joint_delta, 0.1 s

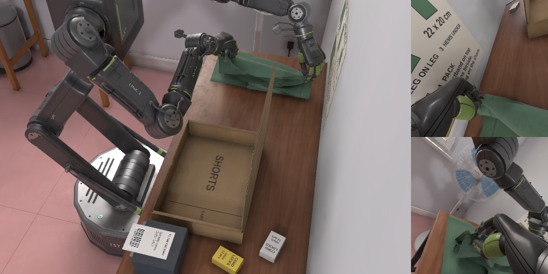R joints 43 6 -74 106 23 -54 25, 360 203 105, 15 32 -93, 41 84 36, 0, tips 19 43 122, 26 58 126, 4 58 125, -12 52 122, -28 53 109. L joints 66 24 -59 47 81 -59 -38, 656 176 76, -1 2 -100, -65 76 2, 0, tips 12 -52 119, 19 -61 127, 2 -58 125, -12 -51 121, -27 -53 109. Torso joints 407. Base. Camera 552 -1055 1041, -14 67 -73, 98 20 0

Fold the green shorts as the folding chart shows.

R493481490462494532488500t501528484i493481491m501490495r499500499l500500500 L486507512492509515476500t507481489i501524490m503510496r500500500l500500500 B500500500
